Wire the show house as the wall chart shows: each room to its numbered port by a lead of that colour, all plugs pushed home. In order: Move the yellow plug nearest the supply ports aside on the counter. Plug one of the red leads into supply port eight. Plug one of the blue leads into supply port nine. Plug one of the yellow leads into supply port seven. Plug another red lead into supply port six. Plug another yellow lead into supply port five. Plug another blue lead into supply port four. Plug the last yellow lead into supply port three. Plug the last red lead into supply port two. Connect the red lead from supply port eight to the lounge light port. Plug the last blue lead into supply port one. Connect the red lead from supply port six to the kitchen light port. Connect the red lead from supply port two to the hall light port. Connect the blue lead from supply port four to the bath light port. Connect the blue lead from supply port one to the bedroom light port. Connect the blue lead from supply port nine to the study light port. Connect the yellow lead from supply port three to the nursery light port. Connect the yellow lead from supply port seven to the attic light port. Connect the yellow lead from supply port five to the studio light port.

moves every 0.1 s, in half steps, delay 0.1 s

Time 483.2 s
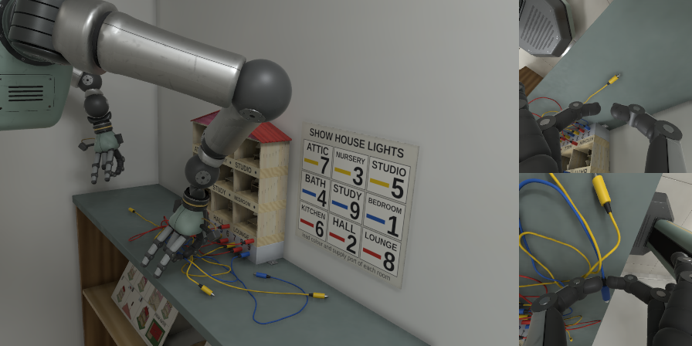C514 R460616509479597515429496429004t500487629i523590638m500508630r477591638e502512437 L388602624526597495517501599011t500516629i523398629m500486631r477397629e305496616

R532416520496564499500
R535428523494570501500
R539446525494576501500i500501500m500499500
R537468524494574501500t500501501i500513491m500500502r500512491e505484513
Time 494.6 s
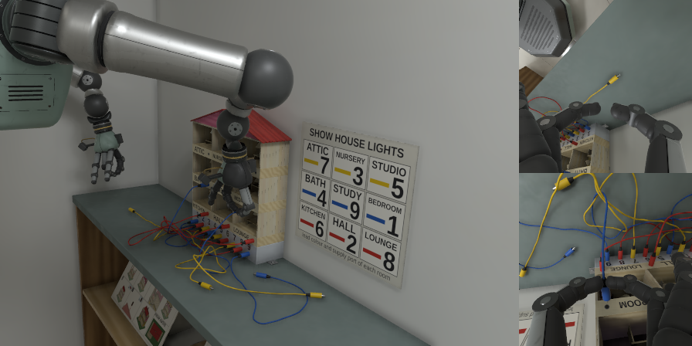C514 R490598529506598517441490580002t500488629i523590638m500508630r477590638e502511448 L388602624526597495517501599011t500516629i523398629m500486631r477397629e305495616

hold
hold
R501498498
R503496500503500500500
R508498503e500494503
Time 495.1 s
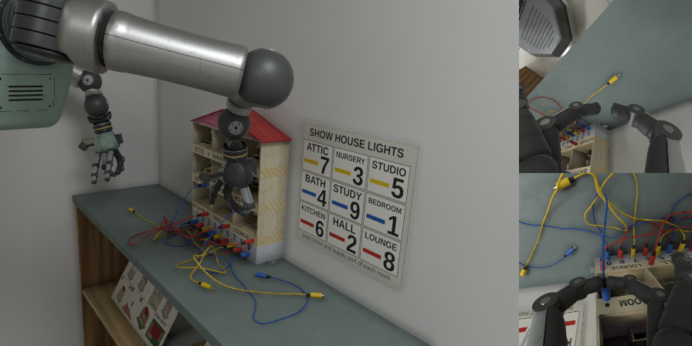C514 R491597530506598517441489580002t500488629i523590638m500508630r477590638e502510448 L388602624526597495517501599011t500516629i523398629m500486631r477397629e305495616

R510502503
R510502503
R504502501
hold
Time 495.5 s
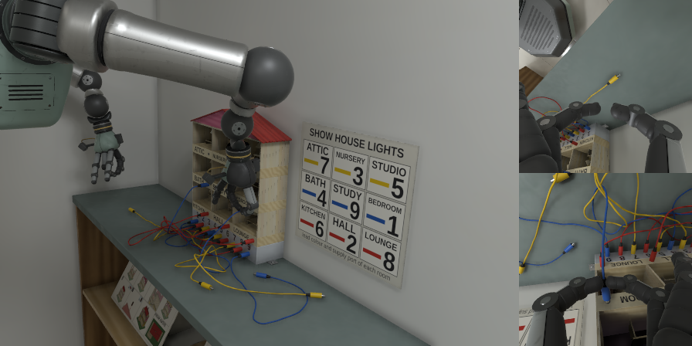C514 R493598531506598518441489580002t500488629i523590638m500508630r477590638e503510448 L388602624526597495517501599011t500516629i523398629m500486631r477397629e306495616

hold
hold
R503500500
hold
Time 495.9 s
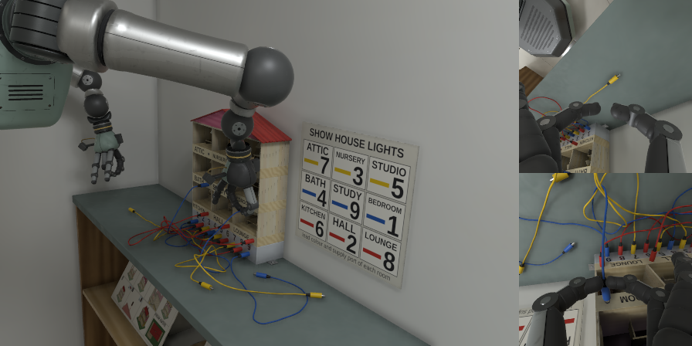C514 R493598531506598518441489580002t500488629i523590638m500508630r477590638e503510448 L388602624526597495517501599011t500516629i523398629m500486631r477397629e306495616

R503498500501500498500
R501498498502500497500
R500496500506498492500t500503498i500498502m500496498r500498501
R502494501508498489500i500497502m500495498r500496502
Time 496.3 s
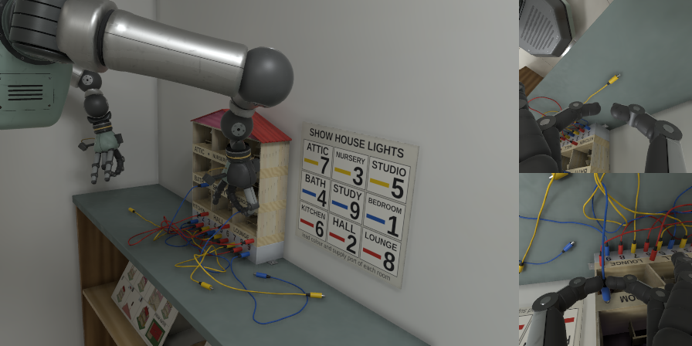C514 R493598531509598520440489579002t500488629i523590638m500508630r477590638e503510448 L388602624526597495517501599011t500516629i523398629m500486631r477397629e306495616

R506494502507500490500t500504498i500495503m500495497r500495503
R511494505505500493500i500493504m500494497r500495503
R515494510i500494504r500495503
R517492510i500494503r500495503
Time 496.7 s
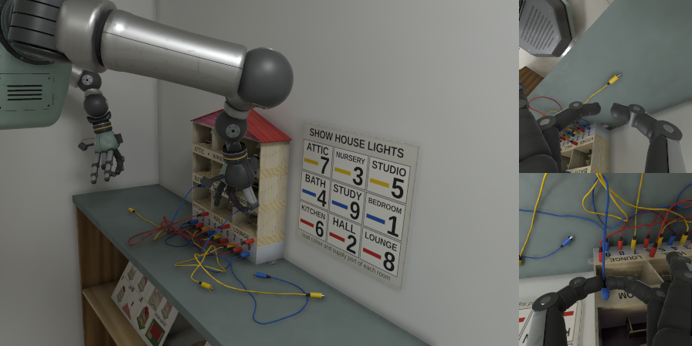C514 R494598532513597522439490578002t500488629i523584642m500508630r477584642e502510447 L387602624526597495517500599011t500516629i523398629m500486631r477397629e306495616

R519492511i500495502r500494503
hold
hold
Ri500499501r500498501
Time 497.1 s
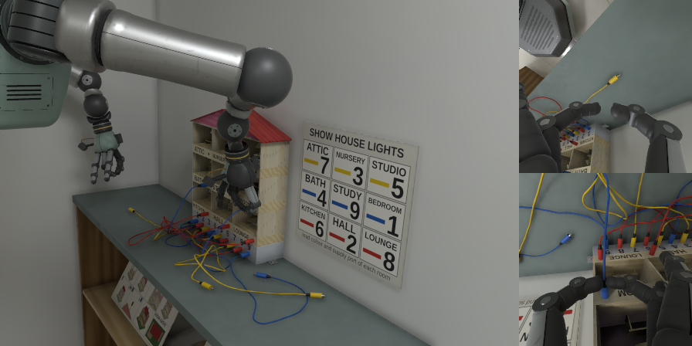C514 R494598533513597522439490578002t500488629i523579645m500508630r477578645e502510447 L387602624526597495517501599011t500516629i523398629m500486631r477397629e306495616

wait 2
R509494504
R504496501
R501498498
R498498496
R496498495t500503498i500506497m500497498r500507497
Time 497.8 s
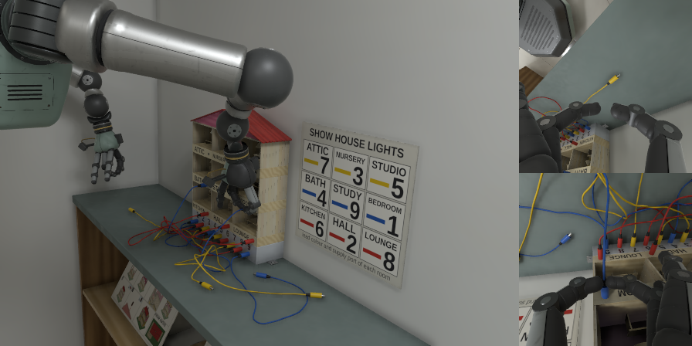C514 R494598533513596523439490579002t500488629i523578645m500508630r477578645e503510447 L388602624526597495517501599011t500516629i523398629m500486631r477397629e306495616

R496498495t500499499i500514492m500502499r500516491
R493496493t500497499i500523485m500506500
R491492491t500496500m500506501r500513491
R490486490t500497500i500511491m500505501r500512491
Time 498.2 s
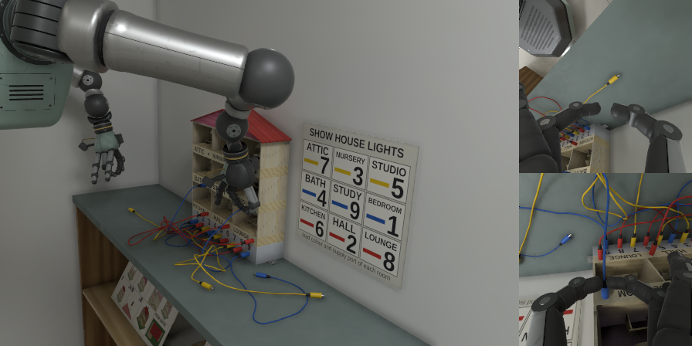C514 R493597532513596523439490579007t500486629i523596635m500511630r477592638e503510446 L388602624526597495517501599011t500516629i523398629m500486631r477397629e306495616

R486484488
R485482487500496500500i500502498m500501500r500506495
R487482484500490500500i500502498
R494486481500476500500
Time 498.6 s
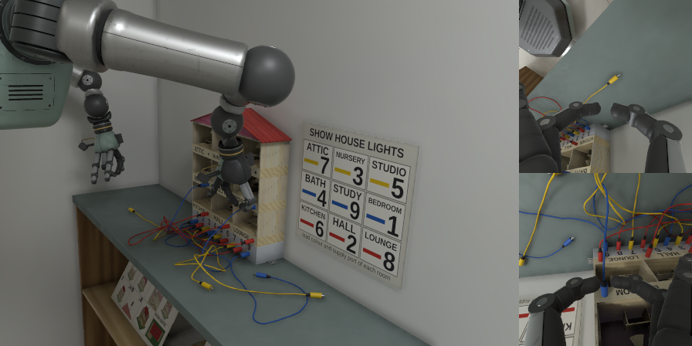C514 R491594530513596523437490577012t500484629i523599632m500514631r477602630e503509444 L388602624526597495517501599011t500516629i523398629m500486631r477397629e306495616

R501490478500462500500i500504496
R509494477500446500500i500504496
R516496477498434499500e499484463
R520498475498430499500e499482470
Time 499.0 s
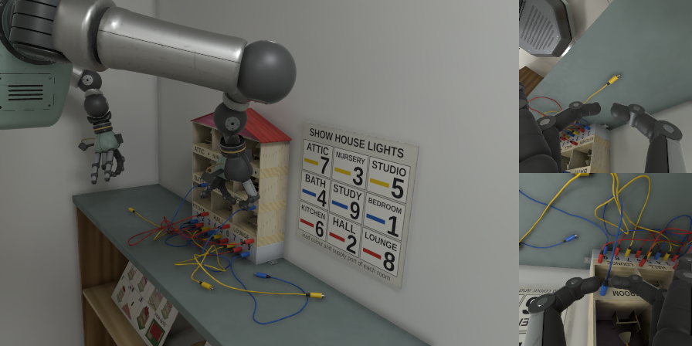C514 R491592526505596526415491552013t500484629i523599632m500514631r477603629e503506435 L388602624526597495517501599011t500516629i523398629m500486631r477397629e306495616

R522498476501426498500e499484474
R522500479501426498500
R524500480501428498500
R528506481501426498500
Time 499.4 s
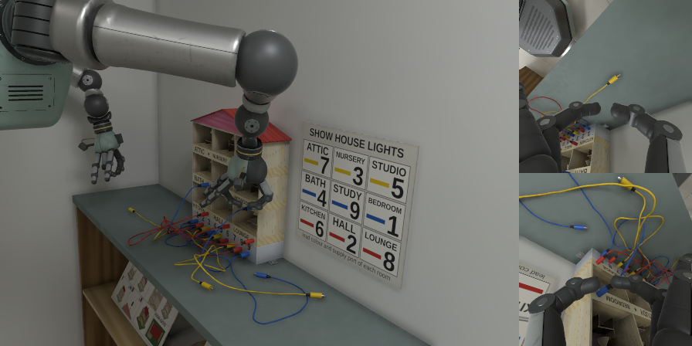C514 R496592521492596525400492499013t500484629i523599633m500514631r477603629e502503431 L388602624526597495517501599011t500516629i523398629m500486631r477397629e306495616

R530514485501426498500
R529534486501426498500
R532558486501426498500
R534580487501426498500
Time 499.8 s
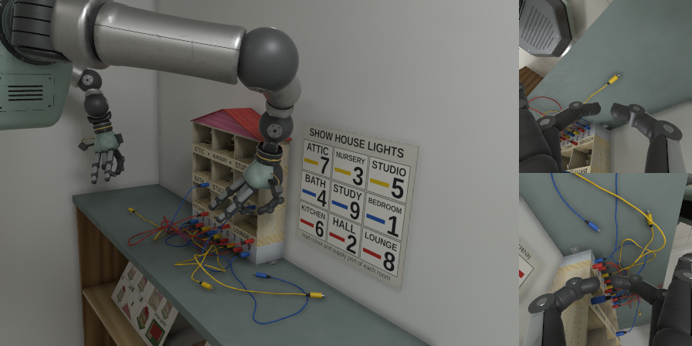C514 R503598518480596519416493446013t500484629i523599633m500514631r477603629e503504437 L388602624526597495517500599011t500516629i523398629m500486631r477397629e306495616

R534592487502428497500e501522574
R530586489502434497500
R527572490502444497500
R517550493501462498500
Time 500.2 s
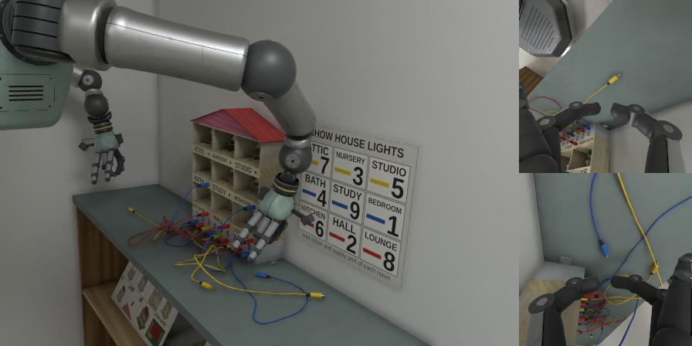C514 R510617516474596508455495411013t500484629i523599633m500514631r477603629e502509453 L388602624526597495517501599011t500516629i523398629m500486631r477397629e305495616

R511530495501476498500
R504512498
hold
R500498497500500500500
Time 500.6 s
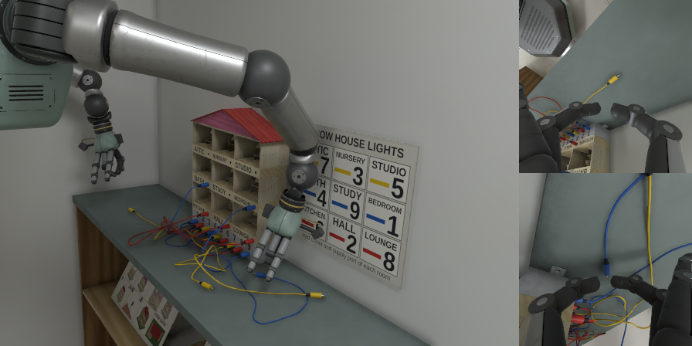C514 R512623515474596504469496405013t500484629i523599633m500514631r477603629e502511457 L388602624526597495517501599011t500516629i523398629m500486631r477397629e305495616

hold
hold
R494504498501502498500
R491512496502504497500
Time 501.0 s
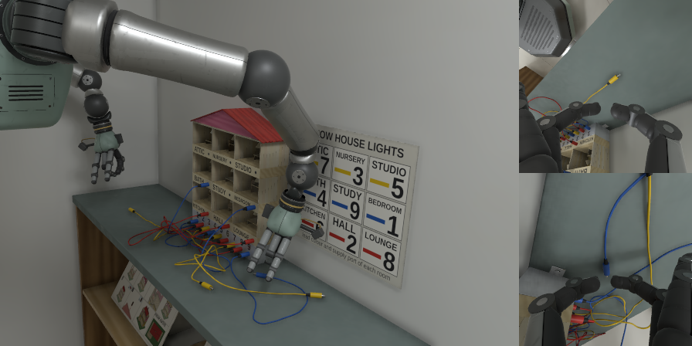C514 R512623515474596504469496405013t500484629i523599633m500514631r477603629e502511457 L388602624526597495517501599011t500516629i523398629m500486631r477397629e305495616

R492524494501504498500
R496532495
R500536497
R500536497
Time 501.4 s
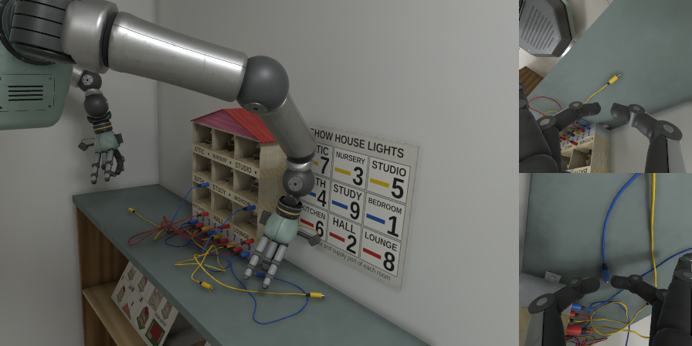C514 R511629515475597505467496406013t500484629i523599633m500514631r477603629e501515458 L388602624526597495517501599011t500516629i523398629m500486631r477397629e305495616

R500528497
R498520499
hold
Ri500502498
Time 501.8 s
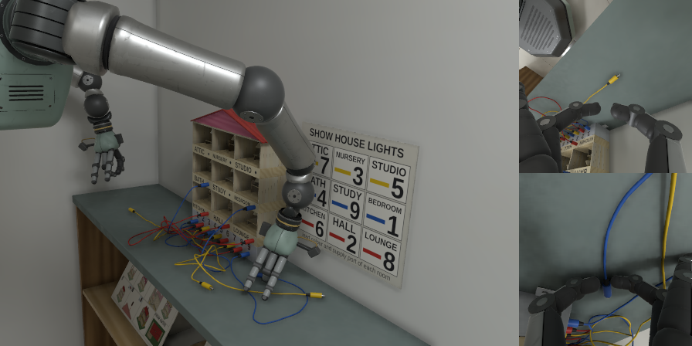C514 R511635515475597505467496406012t500484628i523600631m500514631r477603629e499518460 L388602624526597495517501599011t500516629i523398629m500486631r477397629e305495616

Rt500500501i500503498
hold
Rt500501501m500498500
R498502496t500504501m500495500
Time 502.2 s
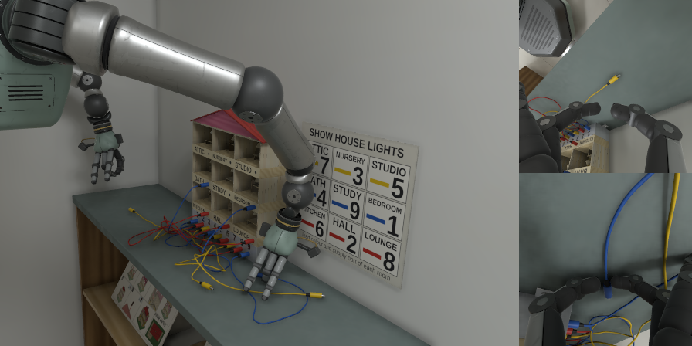C514 R511635515475597505467496406012t500485628i523602630m500514631r477603629e499518460 L388602624526597495517501599011t500516629i523398629m500486631r477397629e305495616

hold
Rt500504501m500495500
R499502494t500503501m500495500
Rt500499500m500499499
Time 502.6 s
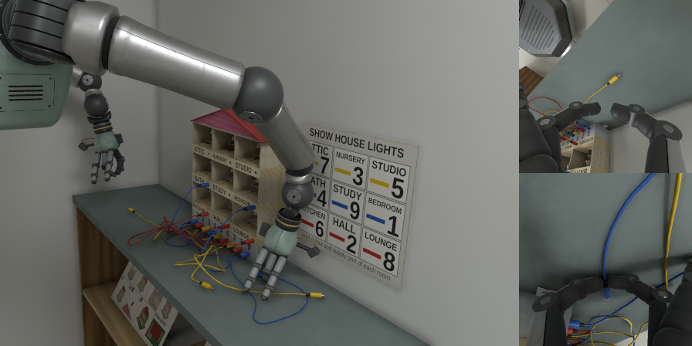C514 R511635515475597505467497406003t500489629i523603629m500509631r477603629e499518460 L388602624526597495517501599011t500516629i523398629m500486631r477397629e305495616

Rt500500499i500497502m500497498r500497502
Rt500501499i500494505m500496497r500494505
Rt500502499i500494505m500495498r500494505
R499498494i500494505r500494505
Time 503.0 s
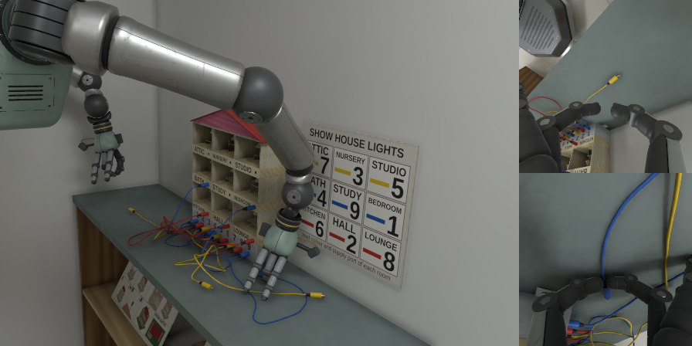C514 R511635515475597505467497406002t500488628i523601630m500508630r477599632e499518460 L388602624526597495517501599011t500516629i523398629m500486631r477397629e305495616

R500492497i500494505r500494505
R500482497t500503499i500494505r500493505
R500476497i500494505r500493504
R500480497t500502500i500493505m500498499r500495503
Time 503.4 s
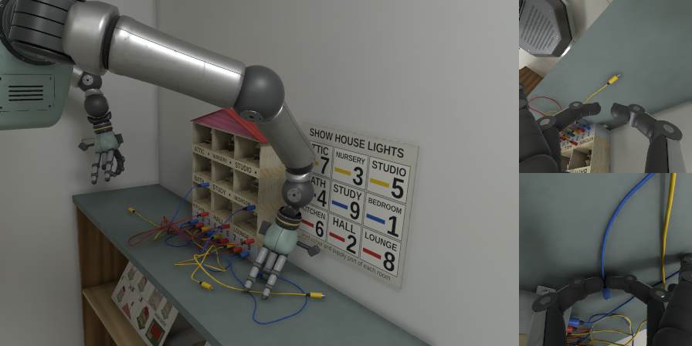C514 R511633515475597505467496406002t500488628i523596635m500507630r477591638e500516458 L388602624526597495517501599011t500516629i523398629m500486631r477397629e305495616

R498486499m500497499
Ri500498502r500501500
Ri500499501r500502499
hold
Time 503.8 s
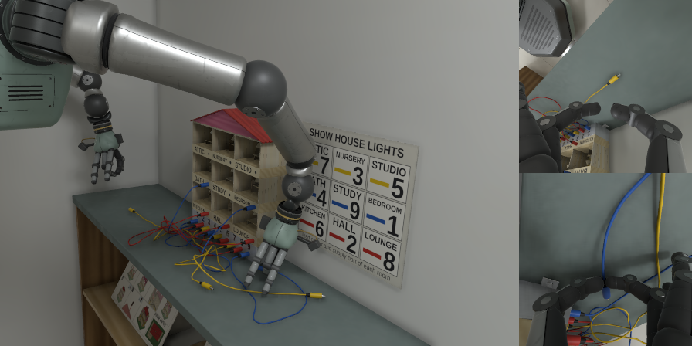C514 R511631515475597505467497406002t500489629i523591638m500508631r477589639e501515458 L388602624526597495517501599011t500516629i523398629m500486631r477397629e305495616

Ri500503498
hold
hold
R500502497i500502498r500501499
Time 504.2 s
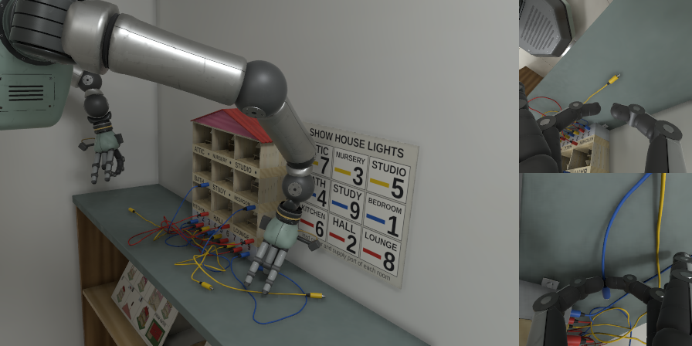C514 R511631515475597505467496406002t500489629i523594637m500508631r477590639e501515458 L388602624526597495517501599011t500516629i523398629m500486631r477397629e305495616

R500506497
R500512497
R498516499
R497512498
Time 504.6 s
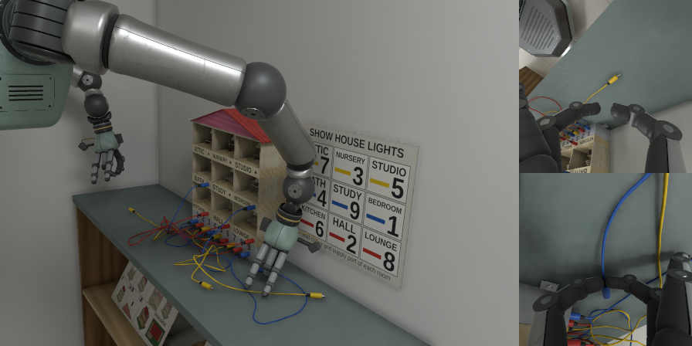C514 R511633515475597505467496406002t500489629i523591638m500508631r477591638e500517459 L388602624526597495517501599011t500516629i523398629m500486631r477397629e305495616

R497506498i500499501m500498499
R498504496t500501500i500500501m500499500
R498504496t500499500i500499501m500501500
hold
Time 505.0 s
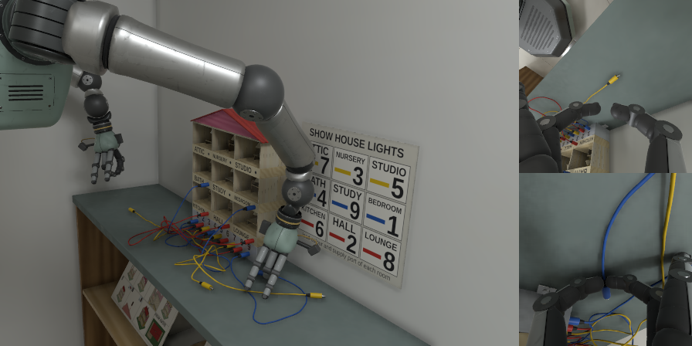C514 R511634515475597504467496406002t500488629i523593637m500508631r477591638e500517460 L388602624526597495517501599011t500516629i523398629m500486631r477397629e305495616

Rt500498500m500501500
Rt500498500m500502500
Rt500496500m500504500
Rt500497500
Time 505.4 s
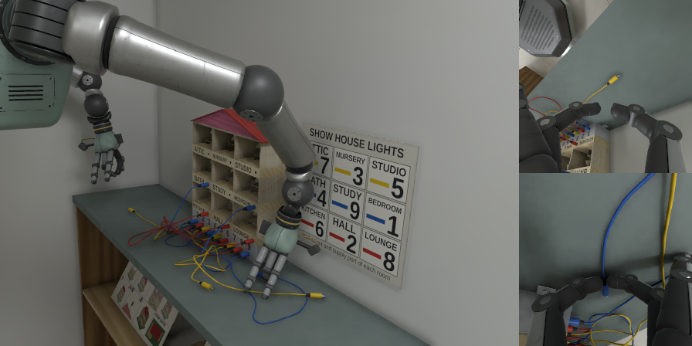C514 R511634515475597504467495406006t500487629i523594637m500510631r477591638e500517460 L388602624526597495517501599011t500516629i523398629m500486631r477397629e305495616

hold
Ri500497502
hold
hold
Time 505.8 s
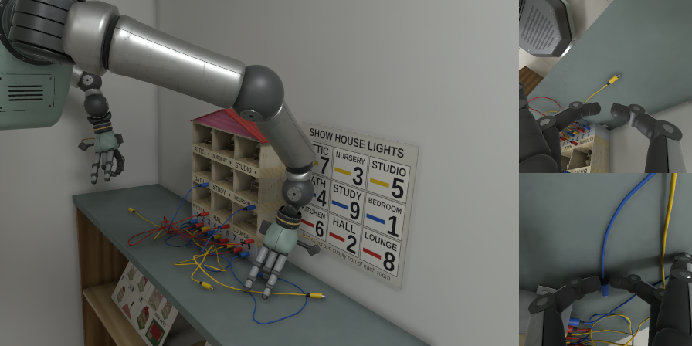C514 R511634515475597504467495406011t500484629i523594637m500513631r477591638e500517460 L388602624526597495517501599011t500516629i523398629m500486631r477397629e305495616

R500500497i500493505
R500496497i500494504
R498488496i500493505
R500474497i500496502
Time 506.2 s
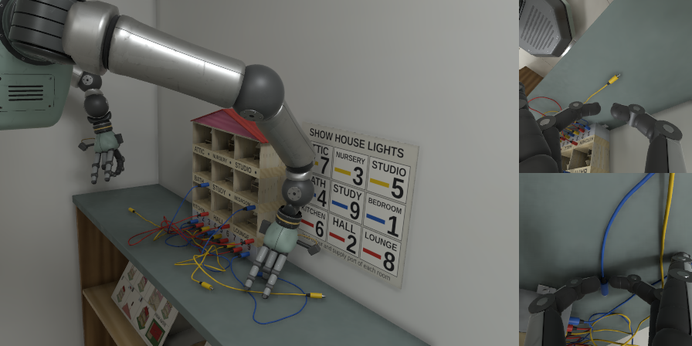C514 R511633515475597504467496406011t500484629i523589640m500513631r477591638e500517459 L388602624526597495517501599011t500516629i523398629m500486631r477397629e305495616

R500464497
R498460499i500507495m500502500r500504497
R500462497i500510493r500508495
R498474499i500515489r500508494
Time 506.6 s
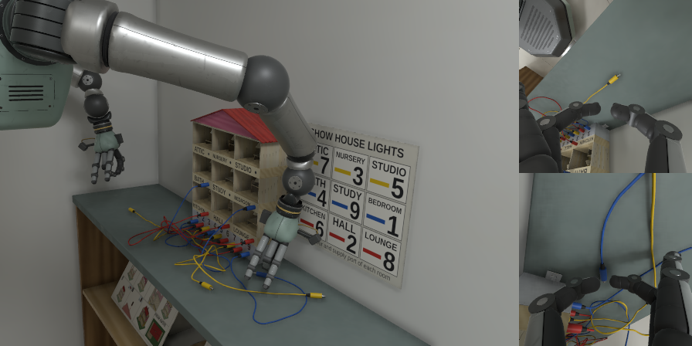C514 R511625515475597505467497406012t500484629i523588640m500514631r477595635e502512455 L388602624526597495517501599011t500516629i523398629m500486631r477397629e305495616

R500484497r500507495
Ri500507494r500503497
Ri500504496m500500499r500503498
Ri500504496r500504496
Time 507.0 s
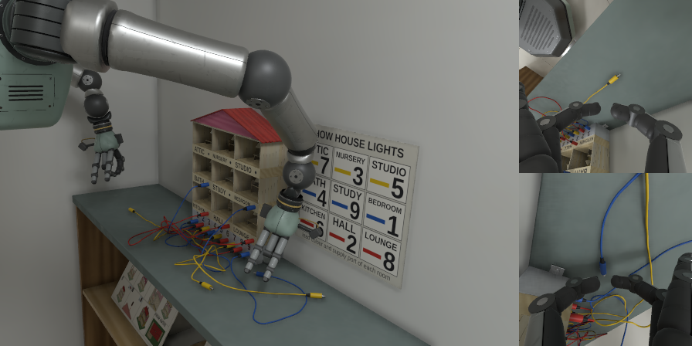C514 R511623515475597505467497406013t500484629i523597634m500514631r477599632e502511454 L388602624526597495517501599011t500516629i523398629m500486631r477397629e305495616

Ri500506495
R498500499
R498506503502502501500
R498514503502504501500
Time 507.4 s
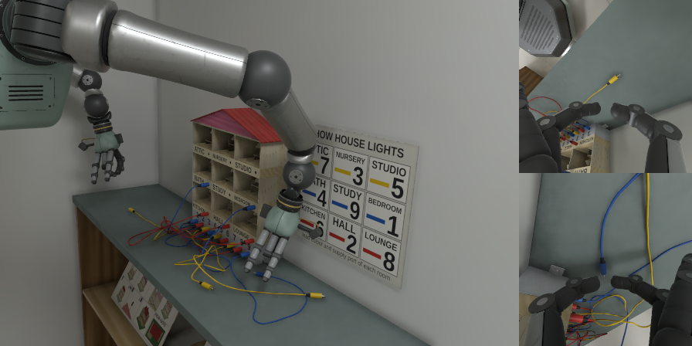C514 R511624515474596506466497406013t500484629i523602630m500514630r477602629e502512455 L388602624526597495517501599011t500516629i523398629m500486631r477397629e305495616

R499524502
R500534500
R500538497
R500536497
